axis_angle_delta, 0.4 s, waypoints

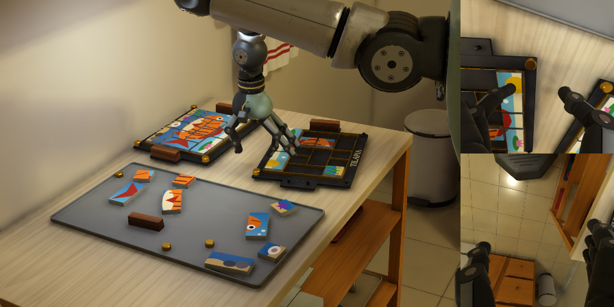R 404 72 1056, 0 0 -100, 0 100 0, 126, tips 0 -75 145, 23 74 147, 0 74 147, -23 74 147. L 350 551 915, 0 0 -100, 10 100 0, 58, tips 0 38 145, 23 -100 131, 0 -37 146, -23 -98 133. Base. Camera -1057 202 1632, 86 25 -45, 25 -97 -6

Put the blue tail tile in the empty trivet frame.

right position: 0.0 0.0 0.0; rotation: 0.17 -0.98 0.04 0.1
left position: -8.2 13.4 -0.1; rotation: -0.25 0.05 -0.97 4.3; gripper: 5.9; thumb: 0.0 0.0 0.0; index: 0.0 -0.3 -0.2; ring: 0.0 -0.4 -0.3
base: 0.0 0.0 0.0
